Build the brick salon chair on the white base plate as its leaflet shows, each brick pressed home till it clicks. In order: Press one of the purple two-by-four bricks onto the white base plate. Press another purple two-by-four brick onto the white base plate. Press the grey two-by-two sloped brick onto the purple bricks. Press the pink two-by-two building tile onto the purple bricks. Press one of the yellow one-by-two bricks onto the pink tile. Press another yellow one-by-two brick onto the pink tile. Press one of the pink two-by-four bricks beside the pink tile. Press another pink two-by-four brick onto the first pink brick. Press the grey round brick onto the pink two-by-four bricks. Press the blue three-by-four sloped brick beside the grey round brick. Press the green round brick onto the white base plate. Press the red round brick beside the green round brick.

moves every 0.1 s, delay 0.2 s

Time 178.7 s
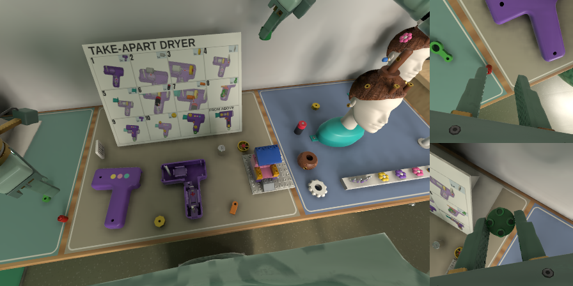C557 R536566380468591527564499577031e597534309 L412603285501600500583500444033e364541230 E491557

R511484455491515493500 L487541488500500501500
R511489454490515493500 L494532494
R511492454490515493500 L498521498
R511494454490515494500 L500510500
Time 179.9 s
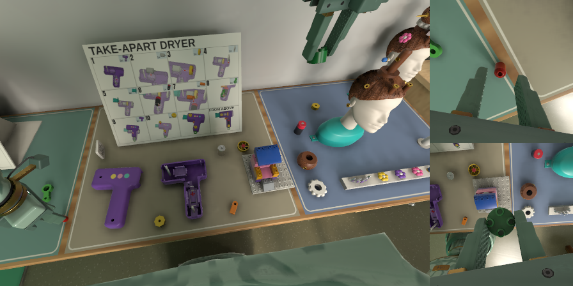C557 R547551329500600501596499529031e610509295 L403627278500600500583500444033e364544223 E491557

hold
hold
hold
L499504499
L498509498
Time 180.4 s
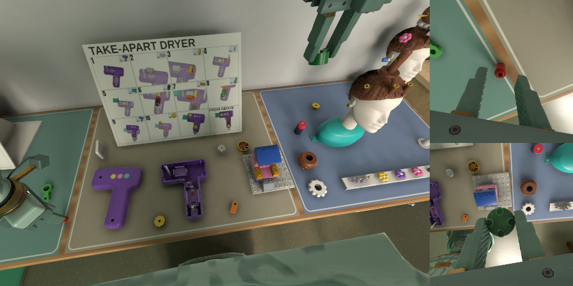C557 R548551328500600500596500528031e611508294 L403627278500600500583500444033e364544223 E491557

L499513497
L499515498
L499513499
L499510499
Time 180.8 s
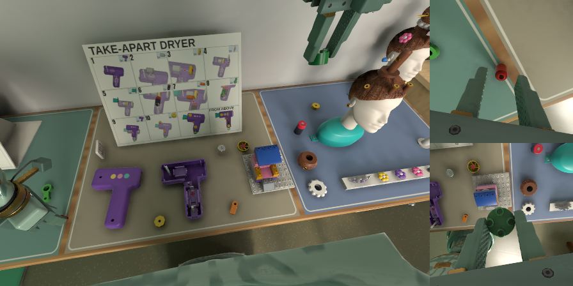C557 R548551328500600500596500528031e611508294 L402631277500600500583500444033e364545223 E491557

L500506499
hold
hold
L500499500500500500467
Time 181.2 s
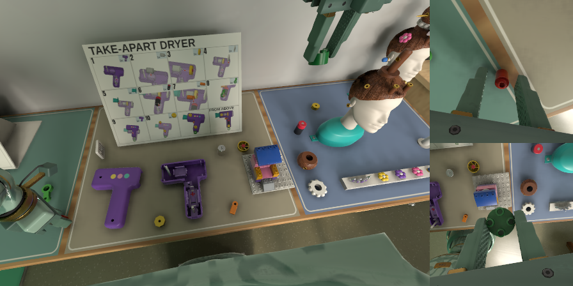C557 R548551328500600500596500528031e611508294 L402635277500600500583500444033e365546224 E491557

hold
hold
hold
L501498500
